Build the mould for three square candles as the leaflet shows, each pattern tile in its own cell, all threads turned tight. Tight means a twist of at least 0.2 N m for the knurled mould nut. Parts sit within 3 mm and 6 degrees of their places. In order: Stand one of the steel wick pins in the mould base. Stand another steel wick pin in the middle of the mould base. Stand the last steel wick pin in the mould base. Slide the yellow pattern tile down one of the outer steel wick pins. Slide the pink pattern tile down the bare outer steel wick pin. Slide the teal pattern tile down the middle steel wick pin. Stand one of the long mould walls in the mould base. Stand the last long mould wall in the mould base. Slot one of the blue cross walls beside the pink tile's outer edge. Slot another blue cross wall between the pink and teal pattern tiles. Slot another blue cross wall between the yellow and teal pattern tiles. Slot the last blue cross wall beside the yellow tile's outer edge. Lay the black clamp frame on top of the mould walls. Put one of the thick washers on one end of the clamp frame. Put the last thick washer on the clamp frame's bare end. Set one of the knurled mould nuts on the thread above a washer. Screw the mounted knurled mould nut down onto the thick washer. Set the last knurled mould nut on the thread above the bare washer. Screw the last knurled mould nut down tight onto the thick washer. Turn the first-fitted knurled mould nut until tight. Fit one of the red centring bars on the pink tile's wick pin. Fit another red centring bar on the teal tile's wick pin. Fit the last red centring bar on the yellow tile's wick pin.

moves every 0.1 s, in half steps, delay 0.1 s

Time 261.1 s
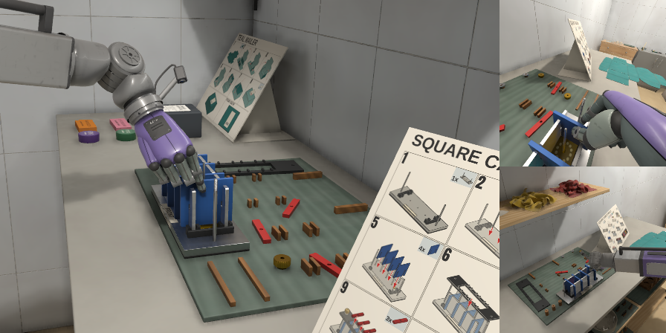C518 R483580465539590522540505409000t520542623i519557621m507533571r492529564l483531556e431530461

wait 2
R500504500
R500498500
R500492500t497522490
R500486498
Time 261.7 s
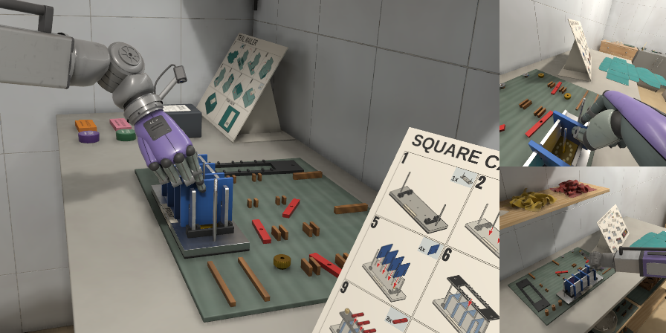C518 R482579465538590522540505408000t520542623i519557621m507533571r492529564l483531556e431530461

R501490496
R501498496
R501508496
R499510496
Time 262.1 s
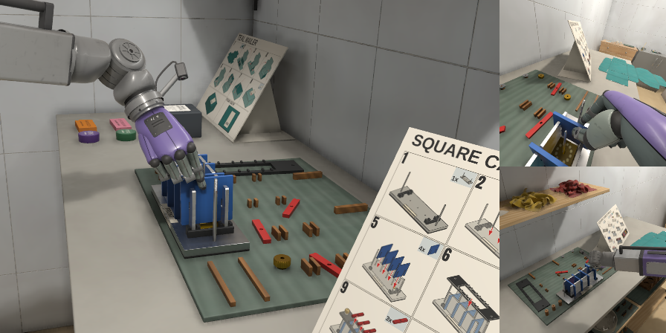C518 R483579464538590522540506408000t519542623i519557621m507533571r492529564l483531556e431529461

R499510496
R499508498
hold
R499502498
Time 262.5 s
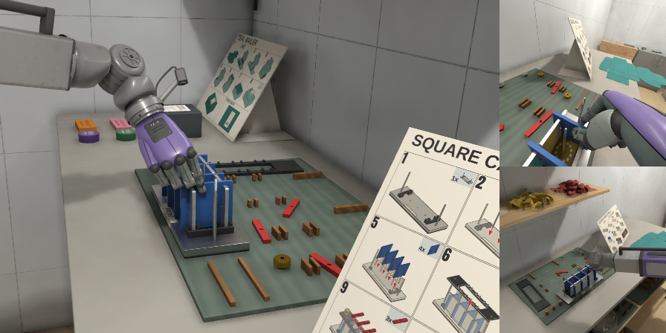C518 R483581464538590522540506408000t519542623i519557621m507533571r492529564l483531556e431531461

hold
hold
hold
Rt499512495i500490497r500500499
Rt499500500i499500500m500500501r500500501l500500501
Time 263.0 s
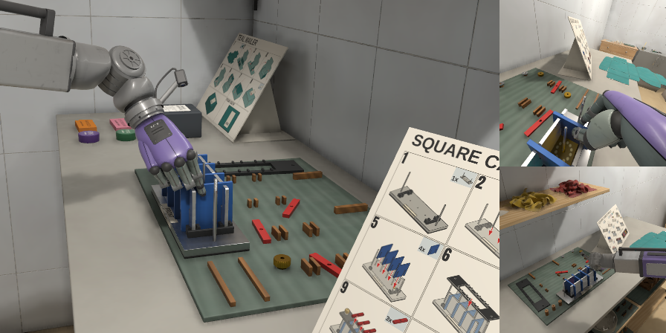C518 R483581464538590522540506408000t519541623i518557621m507533571r492529564l483531556e431531461

Rt500499500i500501500m500500501r499500500l499500500
R500498498m500500499r500500499l500500499
Rt500500499i501501500m500500499r500500499l501500500
Rt500500499l501500500
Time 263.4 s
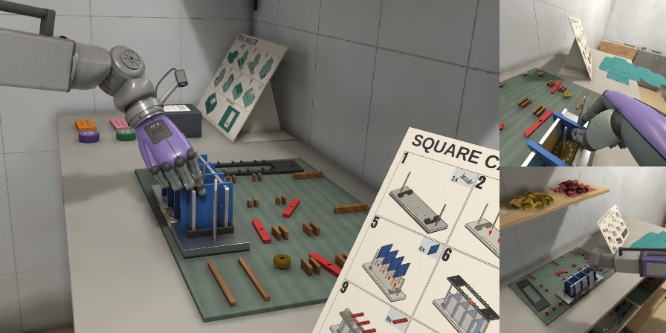C518 R483581464538590522540506408000t519539623i518559622m507533571r492529564l483531556e431531461

Rt500495499i500504501m500500501r500500501l500500501
Rt498490499i498508501m500501508r499501507l500500506
Rt497492499i498506501m500502509r499501506l500501510
Ri498502500m500502509l500500506
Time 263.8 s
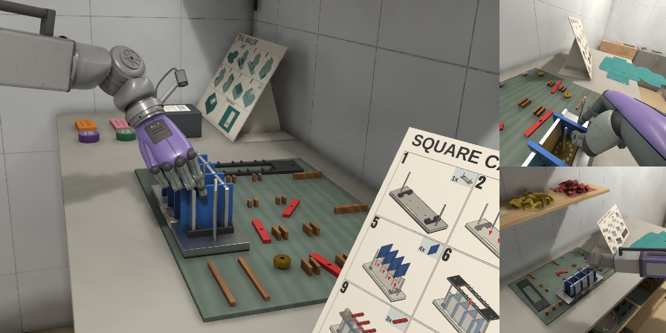C518 R483581464538590522540506408003t518532622i517565623m507534577r492530570l483531561e431531461

Rt498499500i499499500m500502508r500500505l500500506
Rt498500500i499498500m500502507r500500505l500500505
R499494498t498500500
R499486498t498501500r500501503
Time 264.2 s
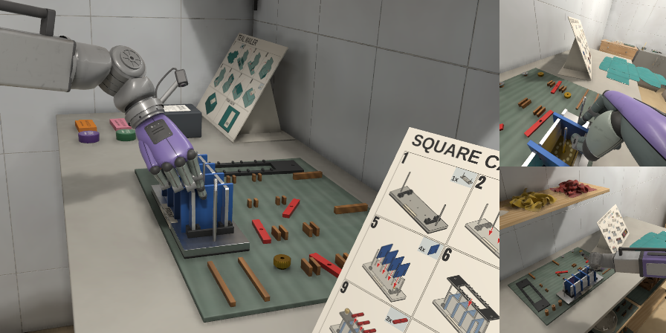C518 R483581464538590522540506408004t516531622i516564622m507536585r492530576l482531567e431531461

R499468498t498501500l500501502
R500446498t499500500l500501502
R500438498l500501502
R500446498t501500500l500501502
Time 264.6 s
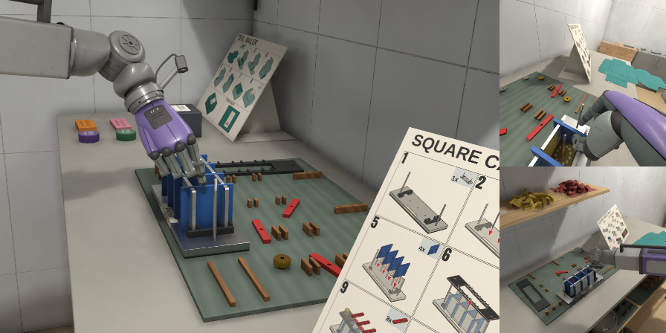C518 R483572464538590522540506408003t514532622i516564622m507536586r492531578l482532569e431523460

R500462498m499500501
hold
R499494498
hold
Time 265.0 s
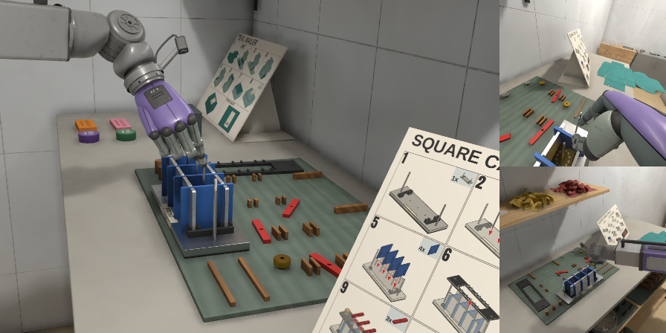C518 R483567464538590522540506408003t515532622i516564622m506536587r492531578l482532570e431520460

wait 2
Rt500499500i500502500
Rt500490502i500512501m500506511
Rt499476503i503526500m499520526
Rt500466501i506532498m499550535
Rt500470499i506527496m501559525
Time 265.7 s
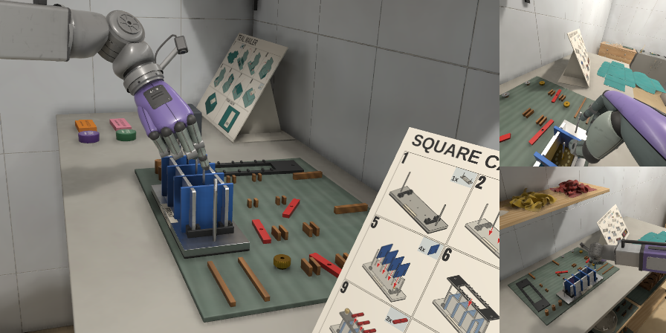C518 R483567464538590522540506408046t514511625i518587623m505556613r492531578l482532570e431520460

Rt501479497i506517496m502542510
Rm501525500
Ri502503499
hold
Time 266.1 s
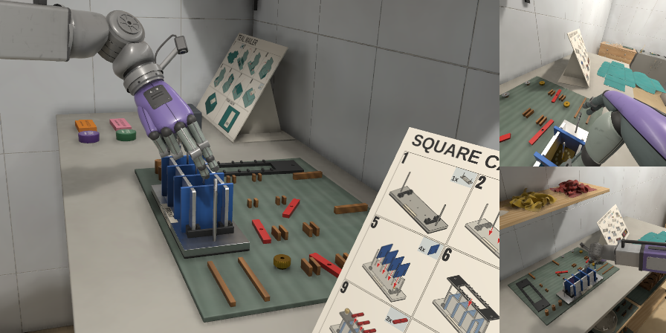C518 R483567464538590522540506408093t515490622i524604619m506603623r492531578l482532570e431520460

R500494498t500503500i500497501m500496500
R500484498t500505500i500496502m500496500
R500476498t500505500m500496500
R499472498t500504500i500497501m500498500
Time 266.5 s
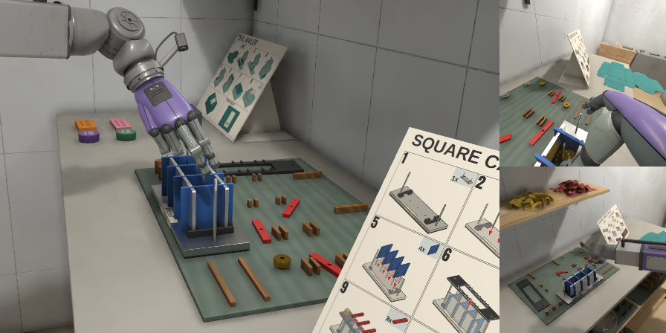C518 R483564464538590522540506408090t515495622i524600620m506600623r492531578l482532570e431518460

R499478498t500504501m500497500
R499488498t500513501i500494501m500492500r500499497l501500498
Rt500502500i500499500m501500500r499500500l500500501
Rt500507500i500496501m500497500r500500498l501500499
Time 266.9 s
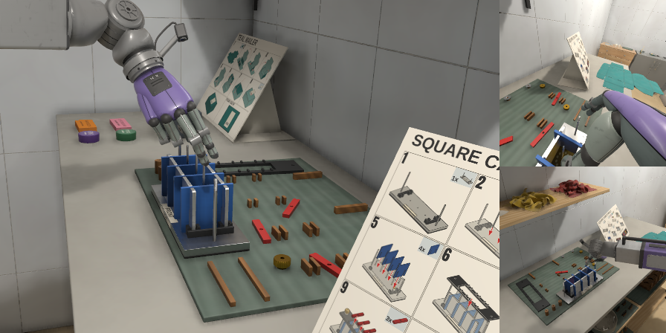C518 R483562464538590522540506408077t516503623i524595621m506595623r492531577l482532569e431515460

Rt499493499i500502500m500504500r500501501l500500502
Ri500502500
B500501500
B503508500
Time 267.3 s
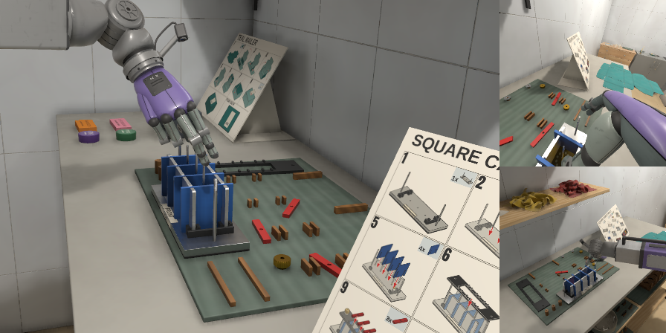C518 R483562464538590522540506408086t515497622i524598621m506598623r492531578l482532570e431515461

B509520500
B515533500
B520544500
B522549500
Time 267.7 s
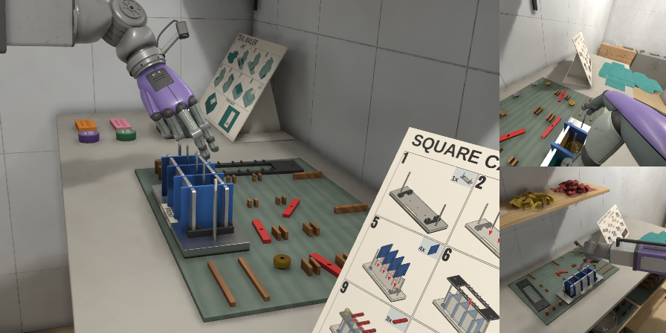C518 R482562479538590522540506409087t515496622i524598621m506598623r492532578l482532570e430515475

B523550500
B521546500
R501498496 B517538500
B512526500
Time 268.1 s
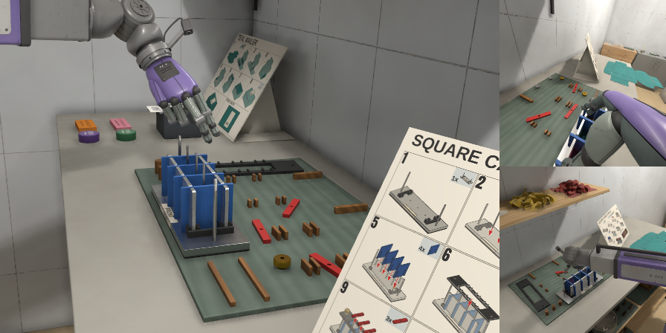C518 R482562501538590522540505408087t515496622i524598621m506598623r492532578l482532570e430515496

B506512500
hold
hold
hold
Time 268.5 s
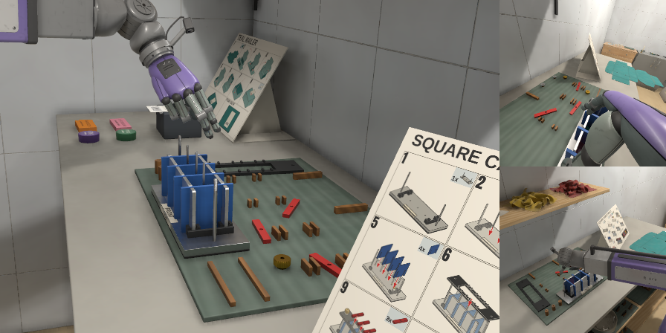C518 R482562503538590522540506408087t515496622i524598621m506598623r492532578l482532570e430515499

hold
hold
hold
R500500500500496500500
R501502502498490500500
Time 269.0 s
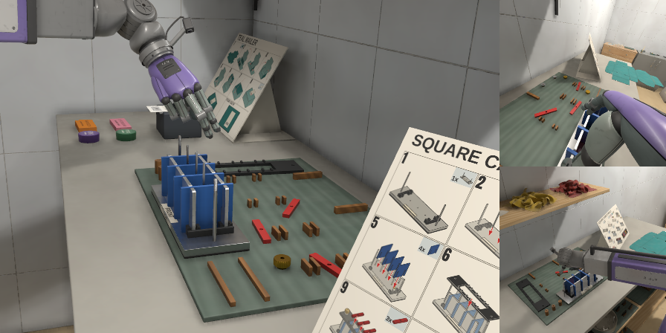C518 R482562504538590522541505409087t515496622i524598621m506598623r492532578l482532570e430515500

R504504509496482499500
R507506514495474497500
R508508518493468496500
R508510518493466496500
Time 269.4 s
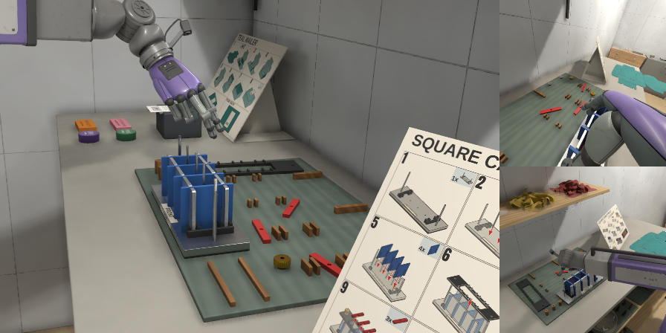C518 R483564507535590525555501417087t515496622i524598621m506598623r492532578l482532570e428518499

R507508520493464496500
R508508518493464496500
R508510518493464496500
R509510521495464497500
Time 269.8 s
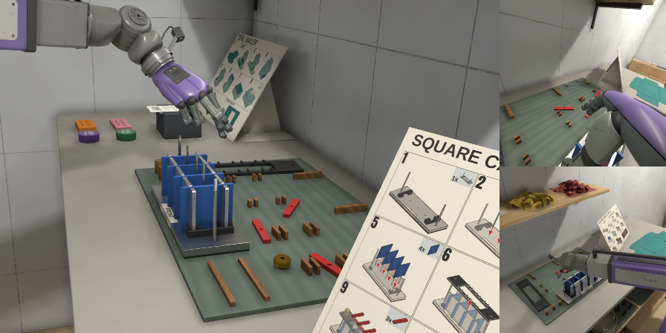C518 R484566511531591527572496431087t515496622i524598621m506598623r492532578l482532571e427520497

R509510521495462497500
R509508521493462496500
R507510520493464496500
R509510521493464496500
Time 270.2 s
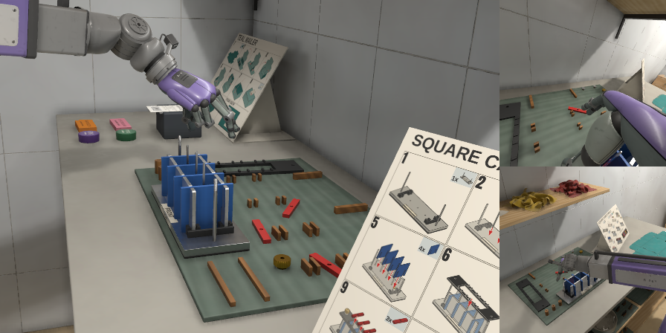C518 R486568516526592530587491452087t515496622i524598621m506598623r492532578l482532571e428523494

R509510521492464498500
R509510521492464498500
R509508521495462497500
R509508521495464497500
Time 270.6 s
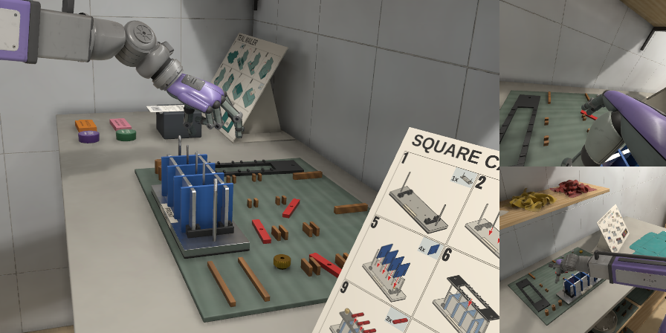C518 R488571522519593531597487480087t515496622i524598621m506598623r492532578l482532571e431525492

R509510521493464496500
R507510520493464496500
R507510520494462499500
R509510521494462499500
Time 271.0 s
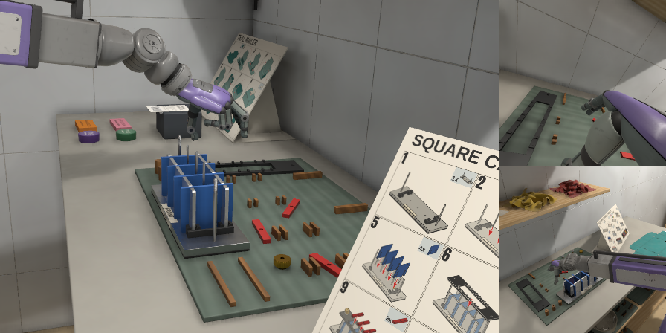C518 R489573526514594530599484503087t515496622i524598621m506598623r492532578l482532571e436527491

R509510521493464496500
R509508521493464496500
R509508521493464496500
R509508523495462497500
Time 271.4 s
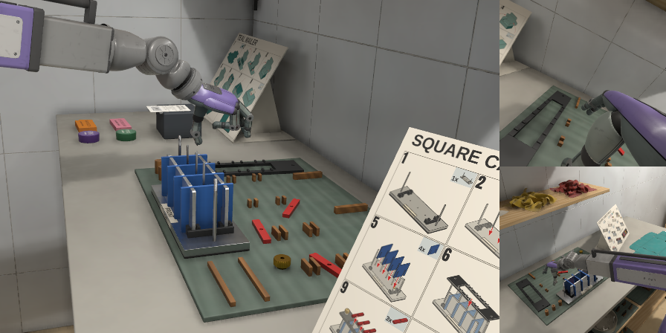C518 R491575530509596527594483529087t515496622i524598621m506598623r492532578l482532571e442529491

R507510522494464499500
R507510522492464498500
R509510523493464496500
R509508521493462496500
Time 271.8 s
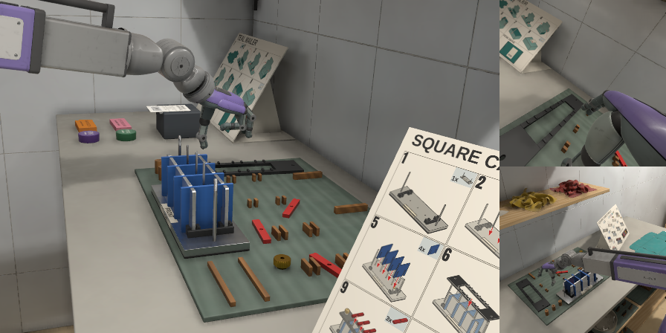C518 R492578535504597524583483553087t515496622i524598621m506598623r492532578l482532571e449530492

R509508521492462498500
R509508523492464498500
R507510522494464499500
R507510522495462497500
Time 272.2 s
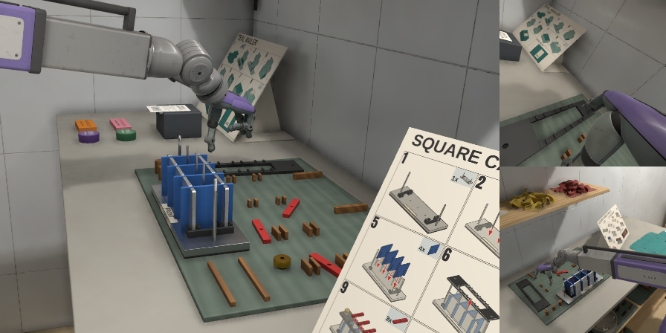C518 R494580540501598519567486573087t515496622i524598621m506598623r492532578l482532571e458531495

R509510523493462496500
R509510523493464496500
R507508522492464498500
R507508522492464498500
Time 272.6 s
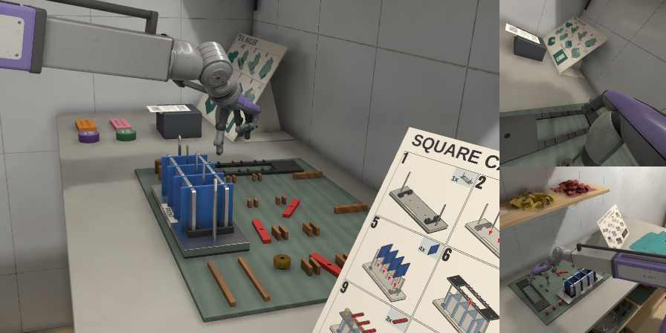C518 R496583545499599514545488589087t515496622i524598621m506598623r492532578l482532571e467532499

R507510520492464498500
R509510521492464498500
R509510523493464496500
R507508522493464496500
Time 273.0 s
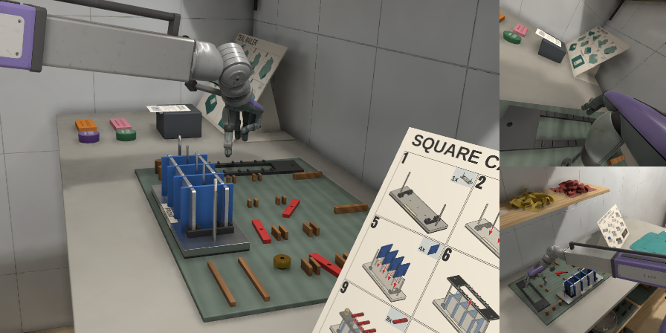C518 R497585550498600507520493598087t515496622i524598621m506598623r492532578l482532571e476533506

R505508522492464498500
R507510522494464499500
R505512520494470499500
R504514516496476499500
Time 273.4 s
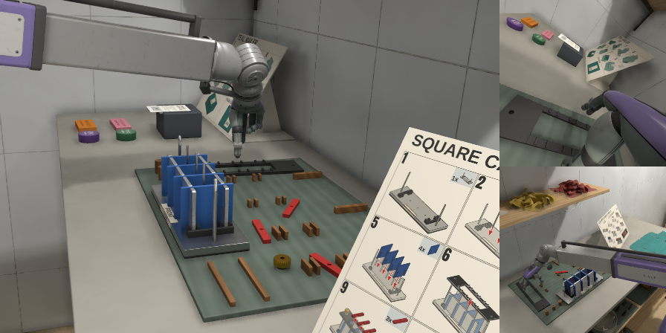C518 R499588555499600502495498600087t515496622i524598621m506598623r492532578l482532571e484534513

R502514509496486499500
R501512502498492500500
hold
hold
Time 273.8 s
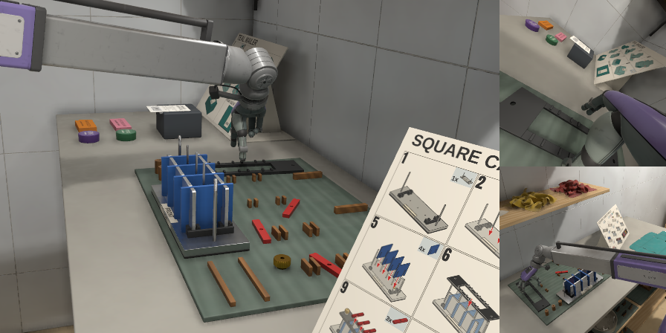C518 R499591557500600499485501599087t515496622i524598621m506598623r492532578l482532571e487536516

hold
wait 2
R499506498
R497514497
R497526497502500499500
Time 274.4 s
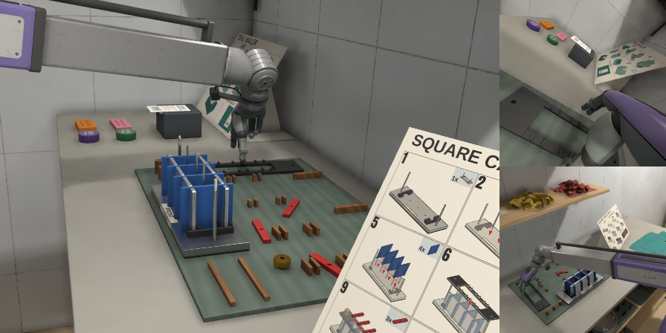C518 R499592556500600499486501599087t515496622i524598621m506598623r492532578l482532571e486538516

R496532499
R499534498
R499528498
R500518498
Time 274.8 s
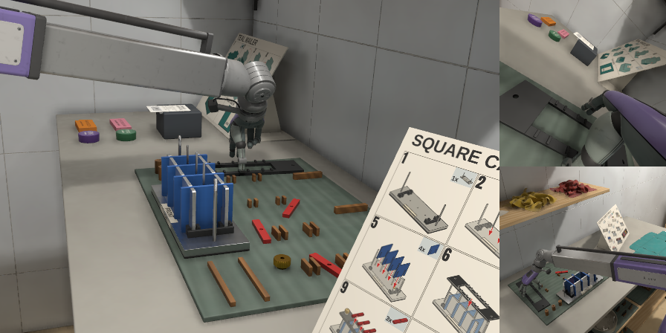C518 R499599556500600500486500599087t515496622i524598621m506598623r492532578l482532571e486544515

R500508498
hold
hold
R499500498
Rt500501500
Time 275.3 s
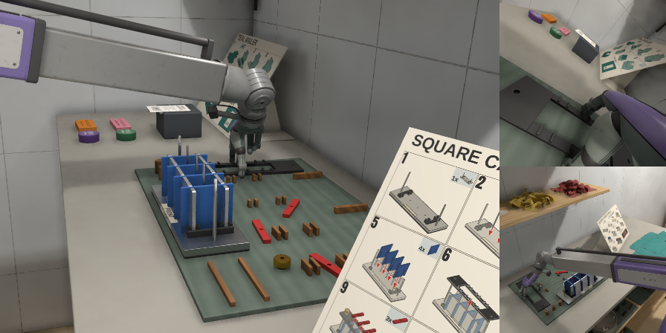C518 R499600556500600500486500599087t515496622i524598621m506599623r492532578l482532571e486545516

hold
Rt501501500
hold
Rt501504500i500497501m500497500
Rt500505500i500495501m500496500
hold
Rt500505500i500496501m500496500
Rt500505500i500497501m500495500
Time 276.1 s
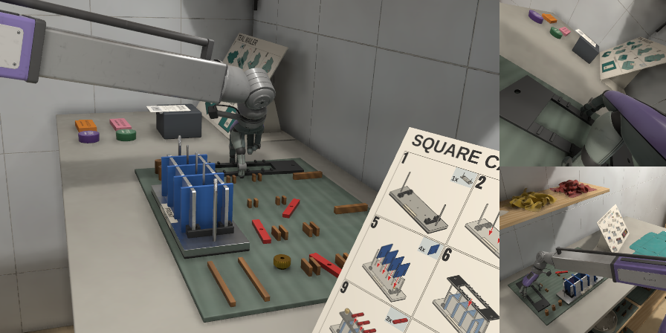C518 R499600556500600500486500599081t515498622i524593622m506596623r492532578l482532571e486545516

Ri500494501
Rt500505500i500494501m500495500
Rt500505500i500501500m500495500
Rm500495500
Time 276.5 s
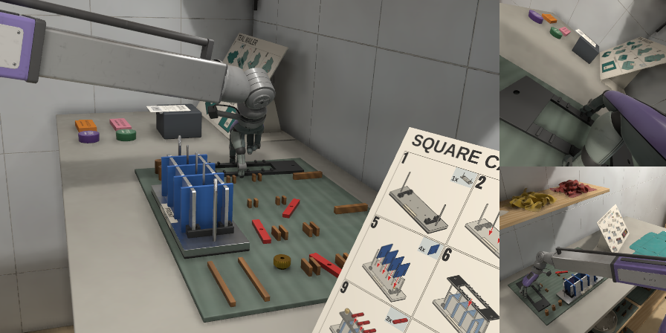C518 R499600556500600500486500599075t515501622i524590623m506591623r492532578l482532571e486545516

Rt501500500i499500500m501500500
Rt501513500i500493501m500494500r500499498l501500499
Rt501526499i499486502m500487499r500499496l501499497
Rt502537496i499482501m500481498l502499496
Rr500499496l502499496
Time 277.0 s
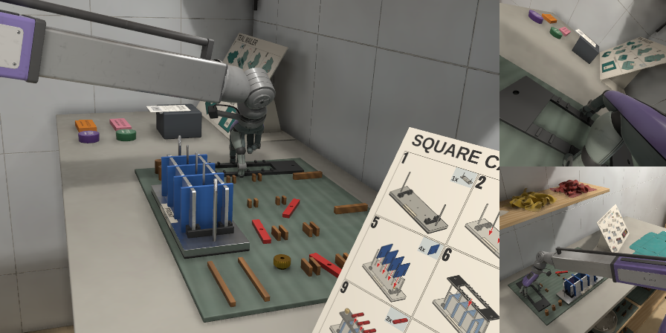C518 R499600556500600500486500599071t515502622i523587623m506589623r492531575l483531567e486545516

Rt503537494i499484500r500499496l502500496
Rr500499496l501499496
Rr500499496l501499496
Rm499482497r500499496l501499496
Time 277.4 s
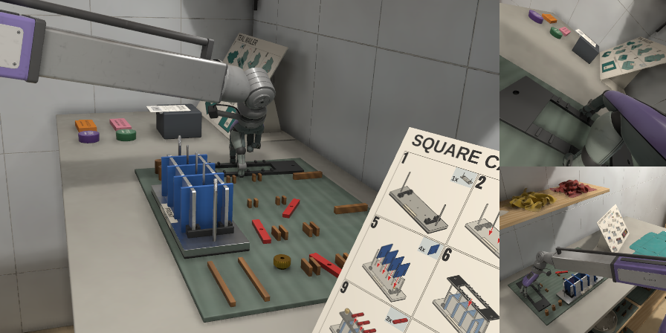C518 R499600556500600500485500599070t515503622i524588623m507590623r492529571l484530562e486545516

Rt502535494i499483500r500499496l501500497
Rr500499496
R500498500r500499496l500501499
R500494500
R498480500t503535494r500500496l500501499
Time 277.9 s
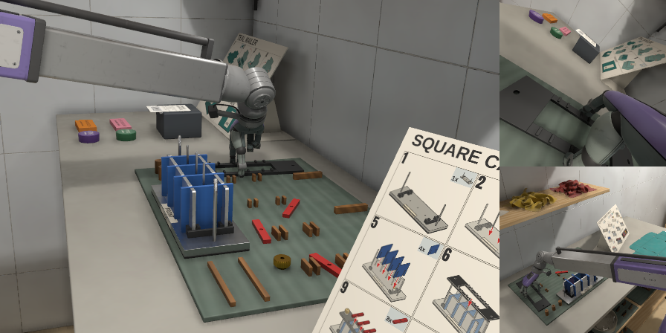C518 R499600556500600500485500599070t515504623i524588623m506590623r492528567l483530559e486544516

R498464500
R499450498
R499444498
R499452498
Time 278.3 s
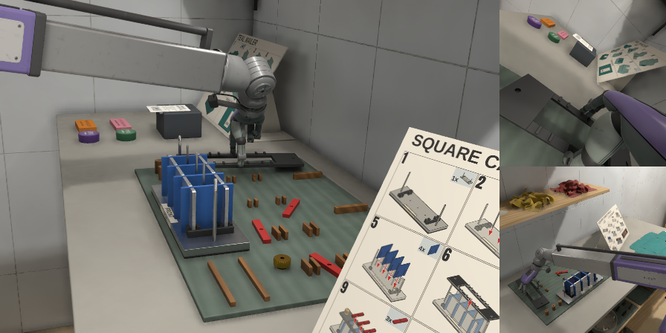C518 R499592556500600500486500599070t516504623i524588623m506590623r492528565l483531557e486537515

R500464498
R499482498
Rt500534494i499482500r499501498l501500500
R499496498
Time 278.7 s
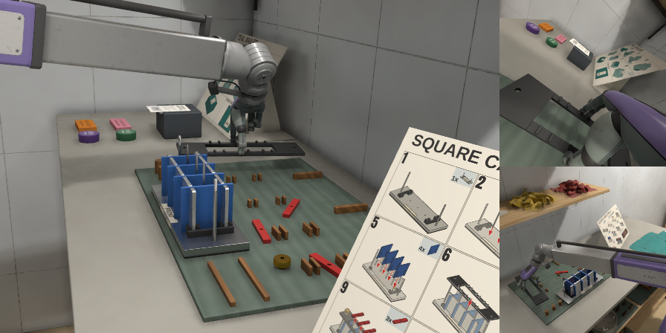C518 R499588557500600500486500599070t516504623i524588623m506590623r492529565l483531557e486534515

hold
hold
B497501500
B488504500
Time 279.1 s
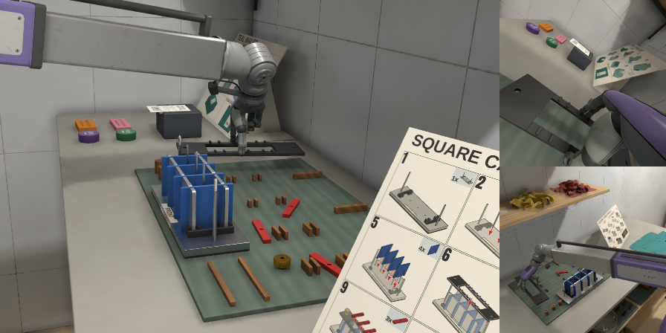C518 R498588556500600500486500599070t515504623i524588623m506590623r492529564l483531557e485534515

B481506500
B484505500
hold
hold
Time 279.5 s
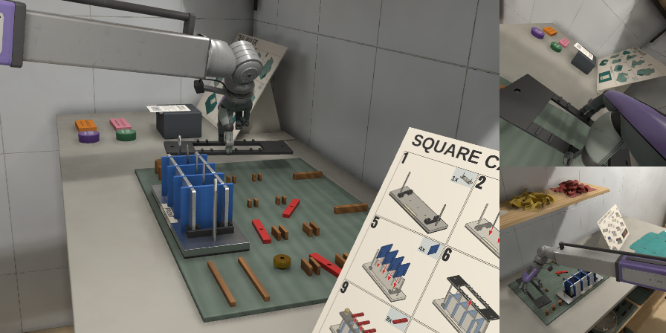C518 R492587555501600500486500599070t515504623i524588623m506590623r492529564l483531557e479534514

hold
hold
hold
hold
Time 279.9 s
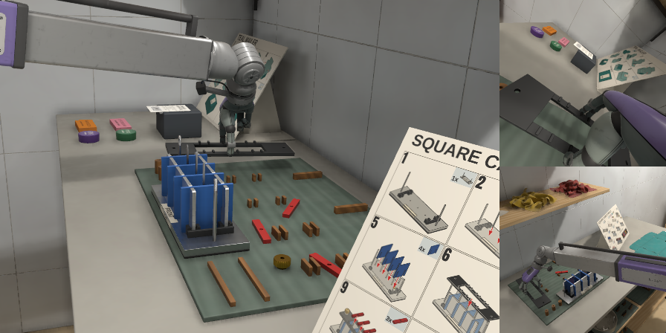C518 R493588556500600500486500599070t515504623i524588623m506590623r492529564l483531557e479534514

hold
R498492491500504500500
R496484483500510500500
R492474465500520500500
R490466452500528500500
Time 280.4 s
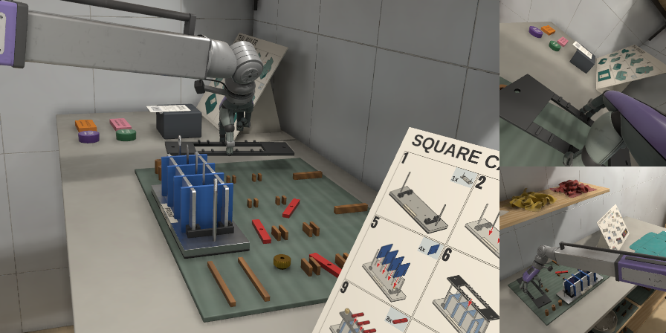C518 R492586554500600500490500600070t515504623i524588623m506590623r492529564l483531557e477532511

R488460441500534500500
R487456439500536500500
R488454435500538500500
R488454435500538500500
